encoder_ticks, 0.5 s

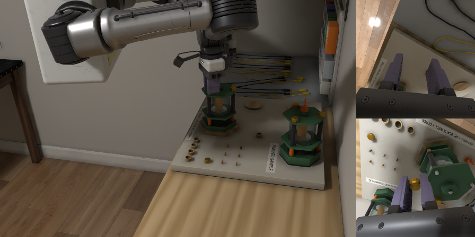R joints 101 11 -115 117 90 -65 -94, 371 13 211, 0 0 -100, -30 95 0, 17. L joints 67 68 -85 116 75 -79 -34, 424 352 153, 0 0 -100, 99 12 0, 42. Torso joints 534. Base. Camera 339 -1117 728, -6 87 -48, 100 4 -6
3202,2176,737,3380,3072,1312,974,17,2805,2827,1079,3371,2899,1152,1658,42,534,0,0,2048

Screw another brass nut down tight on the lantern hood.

3180,2020,804,3203,3139,1265,392,12,2807,2828,1080,3372,2900,1150,1658,42,533,0,0,2048
